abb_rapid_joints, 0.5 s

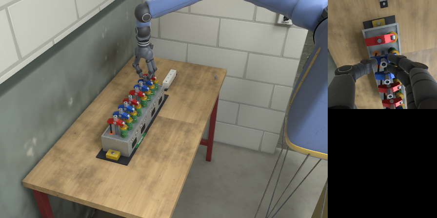R joints 98 32 -116 74 -70 12 -35, 920 -297 207, -1 1 -100, -98 21 1, 24, tips 0 -25 177, 15 22 178, -15 22 178. Torso joints 898. Base. Camera 250 1156 1162, 29 -75 -60, -93 -36 0
MoveAbsJ [97.6,32.0,-115.8,74.2,-70.5,12.3,-35.2], vmax, fine, tool0;
g_MoveTo 24.1;
Set_thumb [0.0,-24.8,177.2];
Set_index [15.2,21.7,178.3];
Set_middle [-15.2,21.9,178.4];
Set_torso [897.6];
Set_base [0.0,0.0,0.0];

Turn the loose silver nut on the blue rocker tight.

MoveAbsJ [97.5,31.9,-115.8,74.1,-70.3,12.1,-35.1], vmax, fine, tool0;
g_MoveTo 23.1;
Set_thumb [0.0,-23.4,177.2];
Set_index [15.2,21.6,178.4];
Set_middle [-15.2,22.0,178.3];
Set_base [0.0,0.1,0.0];
